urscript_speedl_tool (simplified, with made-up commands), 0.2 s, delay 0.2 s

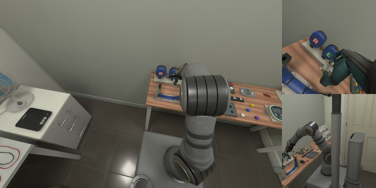R 228 568 484, 0 100 -3, 22 3 98, 18, tips 14 18 91, 14 59 92, 5 37 54. Base. Camera 1476, 0 83 55, 100 0 0

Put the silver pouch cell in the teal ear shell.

speedl(in_tool([-0.003, -0.015, -0.021, 0.00, 0.01, 0.20]), a=5)
rq_move(244)
set_thumb([0.000, 0.000, 0.000])
set_index([0.000, 0.000, 0.000])
set_middle([0.000, 0.000, 0.000])
set_base([0.000, 0.000, 0.00])
